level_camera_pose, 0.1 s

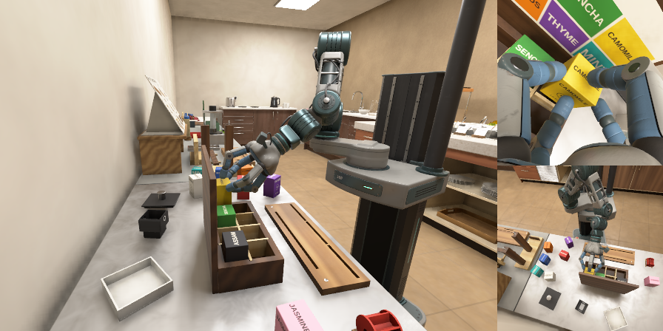R -48 232 625, -79 59 -18, -23 -1 97, 50, tips 0 -35 157, 25 0 154, 0 34 157, -25 0 154. Camera 376, 1 28 96, 100 -2 0
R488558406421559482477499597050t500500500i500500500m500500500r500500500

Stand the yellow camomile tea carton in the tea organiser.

R488559406420558481477500597036t500507498m500489496
